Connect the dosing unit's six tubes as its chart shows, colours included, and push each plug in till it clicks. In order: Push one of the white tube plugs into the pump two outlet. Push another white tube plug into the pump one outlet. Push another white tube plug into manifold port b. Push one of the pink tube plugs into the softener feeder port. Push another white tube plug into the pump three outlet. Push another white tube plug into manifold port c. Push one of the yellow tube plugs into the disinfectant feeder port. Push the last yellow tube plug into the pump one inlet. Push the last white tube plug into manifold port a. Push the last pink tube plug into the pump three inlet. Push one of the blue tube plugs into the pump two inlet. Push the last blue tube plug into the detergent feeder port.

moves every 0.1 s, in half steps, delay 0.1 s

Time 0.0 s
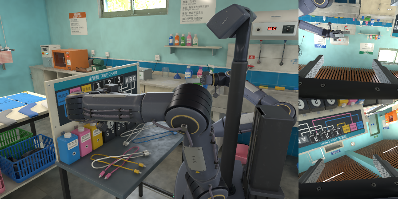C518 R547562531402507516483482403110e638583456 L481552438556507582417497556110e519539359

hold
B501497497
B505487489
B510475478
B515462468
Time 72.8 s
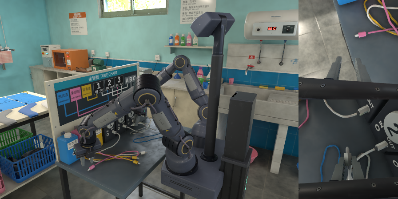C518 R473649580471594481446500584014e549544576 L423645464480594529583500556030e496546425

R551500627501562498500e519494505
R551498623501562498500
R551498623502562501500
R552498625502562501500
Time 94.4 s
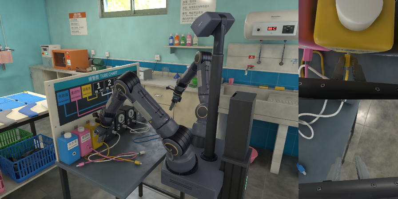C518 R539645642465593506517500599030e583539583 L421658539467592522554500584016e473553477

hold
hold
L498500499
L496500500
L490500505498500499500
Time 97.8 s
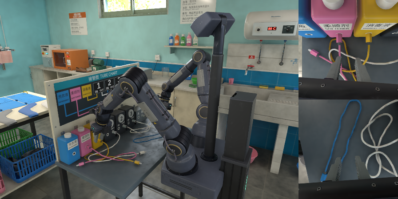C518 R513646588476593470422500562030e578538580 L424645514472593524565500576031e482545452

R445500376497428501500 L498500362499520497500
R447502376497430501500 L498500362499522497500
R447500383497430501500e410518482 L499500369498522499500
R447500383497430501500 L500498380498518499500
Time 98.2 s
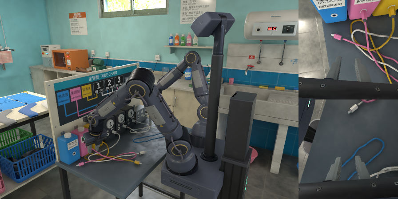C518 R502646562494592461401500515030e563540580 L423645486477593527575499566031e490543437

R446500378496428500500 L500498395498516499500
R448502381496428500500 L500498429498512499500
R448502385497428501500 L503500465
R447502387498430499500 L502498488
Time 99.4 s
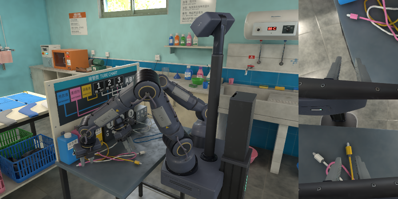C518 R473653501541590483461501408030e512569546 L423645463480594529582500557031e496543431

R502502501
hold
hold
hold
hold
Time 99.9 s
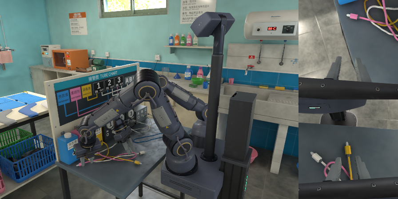C518 R473654501540590483461500408030e512570546 L423645463480594529582500557031e496543431

R503498503 L504498501
hold
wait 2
R507504498500498500500
R510512495500496500500 L504498501
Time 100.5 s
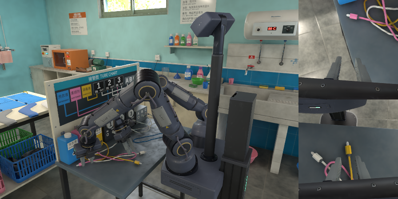C518 R473654502540590483461500408030e512570547 L423645463480594529582500557031e496543431

R518532492499494502500
R525550490499494502500
R527560491500496500500
R523560492 L502498501
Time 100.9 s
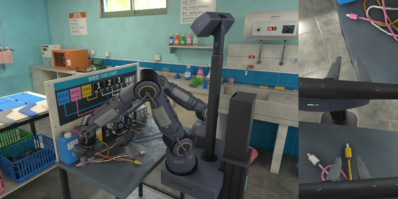C518 R476660500540590484464500407030e511571546 L423645464480594529582500557031e496543431

R517542496
R510522497499500502470
hold
hold
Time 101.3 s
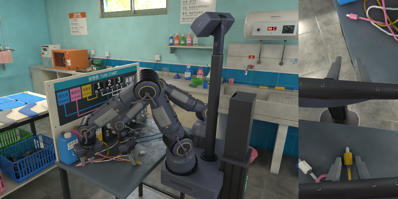C518 R479670499541590485465500406030e510574545 L423645464480594529582500557031e496543431

R502498501
hold
hold
hold
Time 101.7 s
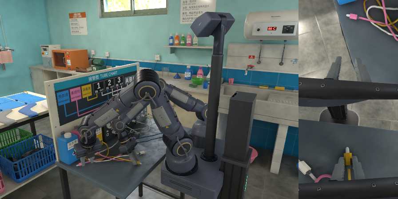C518 R479670499540590485465500406017e510574546 L423645464480594529582500557031e496543431

R504490501
R504476501
R503446499
R502420501500502500500
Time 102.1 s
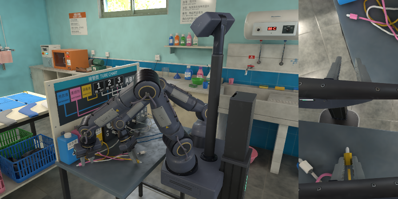C518 R479667499540590485465500406017e510573546 L423645464480594529582500557031e496543431

R498408506500514500500e529456509
R493418512501526498500e528460515
R484448519499544497500e522470526
R476474527498560499500e519478535
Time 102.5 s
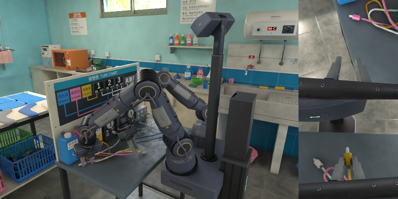C518 R478650500538590480453500412017e516565548 L423645464480594529582500557031e496543431

R472492534498570499500e521480540
R472498534498572499500
R470498533500572500500
R469498535500574500500
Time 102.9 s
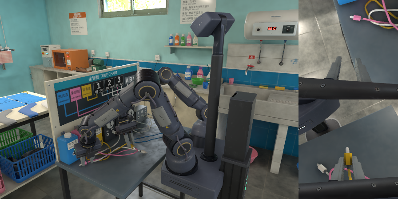C518 R471649507524589463417500445017e520560556 L423645464480594529582500557031e496543431

R469498535500572500500
R468498539498574499500
R470498540497572501500
R470498540499572502500e529474498
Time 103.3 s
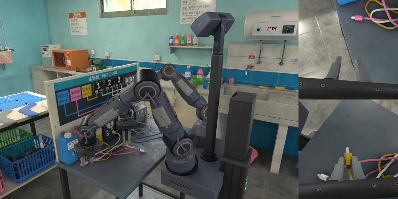C518 R464649514503589455400500494017e525556561 L423645464480594529582500557031e496543431

R469498542500574500500
R469498542500574500500
R468498543500574500500
R470498544499572502500
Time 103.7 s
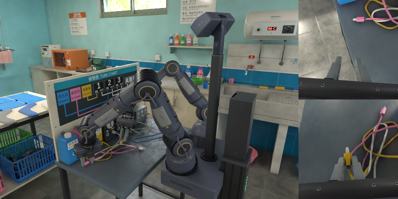C518 R457649523479589459411500545017e531551560 L423645464480594529582500557031e496543431

R470498544499572502500
R472498545499572502500
R472498545500572500500
R474498546500572500500
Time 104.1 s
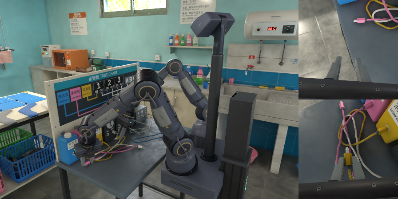C518 R450649532461588474446501584017e534547554 L423645464480594529582500557031e496543431

R474498546502572501500e495502408
R475500548502572501500e491514396
R477500547502572501500
R477500547499572502500
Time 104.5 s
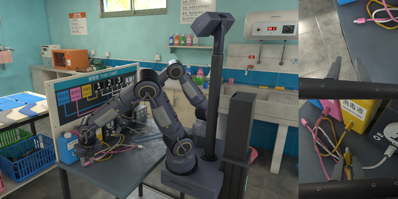C518 R444649541453588497494500600017e533547536 L423645463480594529582500557031e495543431

R479504548501572503500
R481516544502568501500
R486534535502556501500
R491546524499540502500
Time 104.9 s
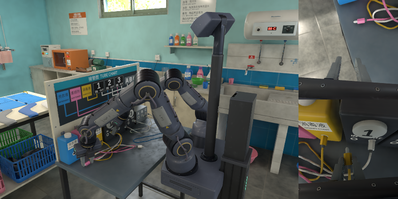C518 R440651550457588520543500590017e529557517 L423645464480594529582500557031e496543431

R499540514499520502500
R502524507
R504510501
R502504501
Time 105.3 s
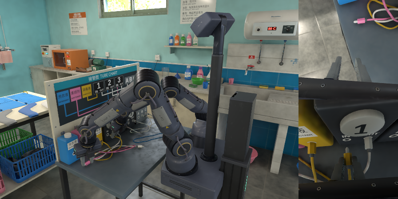C518 R439658553459588526554501584017e524565511 L423645464480594529582500557031e496543431

hold
hold
R501500503502502501500
R498500506503502503500
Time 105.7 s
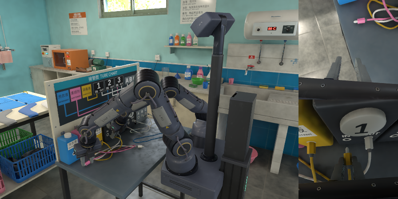C518 R438658553459588526554501584017e524566511 L423645464480594529582500557031e496543431

R488500508505502504500
R481500516503502503500
R472500521
R469498524
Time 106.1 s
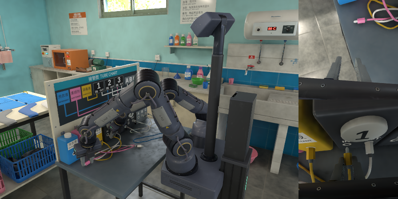C518 R435659555458586528555500583017e522568511 L423645463480594529582500557031e496543431

R470498521
R472498521501502503500
R472498521
R472498521
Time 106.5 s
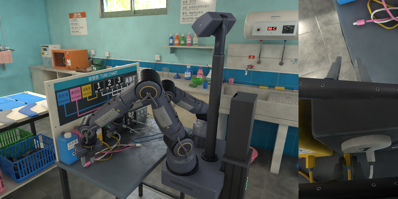C518 R432659557460588527556499583017e519571514 L424645463480594529582500557031e496543431

hold
R481498516
R487498512
R493498508
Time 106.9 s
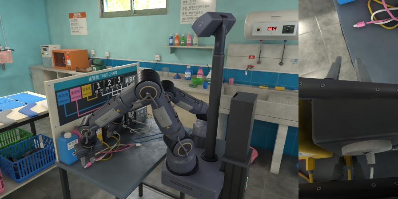C518 R431659558461588527556499583017e518571515 L424645463480594529582500557031e496543431

R500498504
R504498500
R506498500503500503500
hold
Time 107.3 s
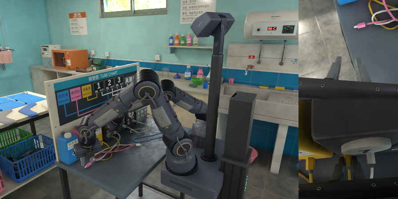C518 R431659558458586528556500583017e519570514 L423645464481594529582500557031e495543431

hold
R506498500502500501510
hold
hold
hold
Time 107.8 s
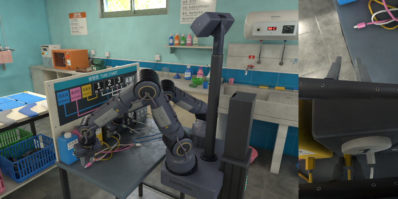C518 R431659558458586529555499583017e519570513 L423645464480594529582500557031e496543431

R504496500
hold
R503494499e501504492
R508484497
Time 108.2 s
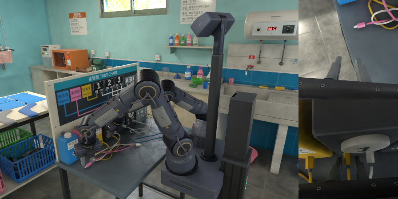C518 R432659557458586529555499583027e520570513 L423645464480594529582500557031e496543431

R514468491
R522448487499502502500
R526446489498510499503
R527460491498522499500
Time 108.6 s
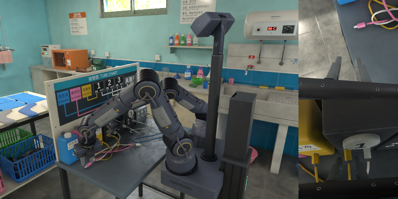C518 R435651555458586529556500583027e523567511 L423645464480594529582500557031e496543431

R528480494499540497500
R531492497497558497500
R535498499495568496500
R539500498494572498500
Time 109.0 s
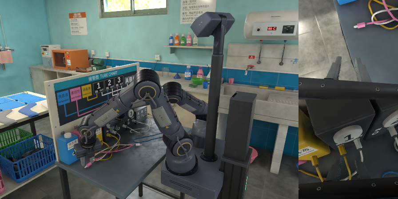C518 R440647554471587539580500561030e526570502 L423645463480594529582500557031e496543431

R540500496496574499500e483554476
R541500494496574499500e481548488
R540500492494574500500e478538500
R540500492494574500500
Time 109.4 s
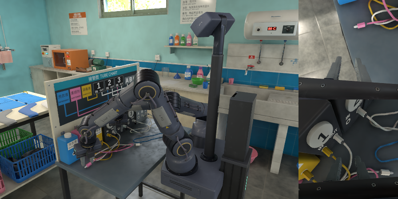C518 R448648553494589546599500513030e523581497 L423645464480594529582500557031e496543431

R538500491494574500500
R538500491495574502500
R536500490494574504500
R537500489495572502500
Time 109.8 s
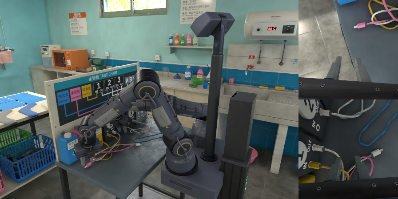C518 R456648551516591539592500461030e519585500 L423645464480594529582500557031e496543431

R537500489495574502500e484510519
R536498486496574505500e488506515
R534500485496574505500e493500512
R533498487496572505500e496496511
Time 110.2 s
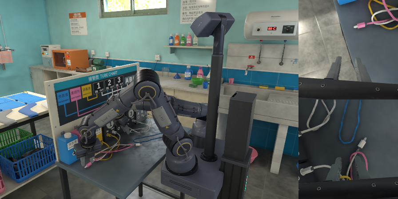C518 R462648548530592523559501420030e516586503 L423645464481594529582500557031e496543431

R530500488498572506500
R531504486498572506500
R527512487500562506500
R519524490500546504500
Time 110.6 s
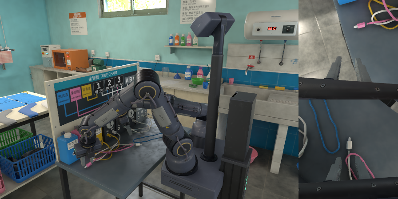C518 R468649546534594504512500401030e516585505 L423645464480594529582500557031e496543431

R512530496499526502500
R507524498500512500500
R504514500
hold
